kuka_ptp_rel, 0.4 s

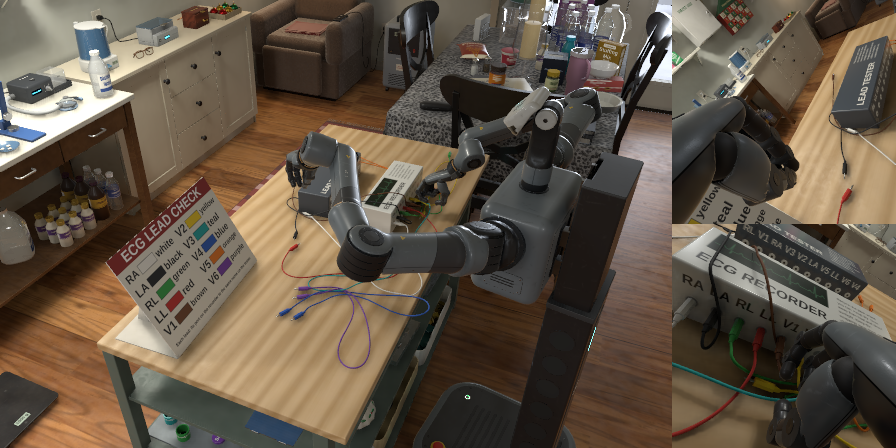R joints 100 117 -121 130 -112 34 -131, 425 -296 52, -3 14 -99, 100 -7 -4, 10, tips 17 28 107, 26 65 109, 6 44 75, -13 40 67. L joints 86 81 -67 116 85 -51 30, 618 140 290, 16 -10 -98, -84 51 -19, 0, tips 16 -41 122, 24 -52 125, 6 -51 125, -13 -52 121. Torso joints 571. Base. Camera -229 1270 1129, 45 -69 -57, -84 -55 0

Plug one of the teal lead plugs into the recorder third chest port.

R: PTP_REL {A1 -1.20, A2 0.88, A3 -2.33, A4 2.98, A5 -16.06, A6 -6.89, A7 13.26}
R: GRIP(4.7)
R: SET_thumb({thumb_x 0.5, thumb_y 2.2, thumb_z -0.5})
R: SET_index({index_x -0.1, index_y -2.4, index_z -0.6})
R: SET_middle({middle_x 0.0, middle_y 0.0, middle_z -1.0})
R: SET_ring({ring_x 0.0, ring_y 0.0, ring_z -1.1})
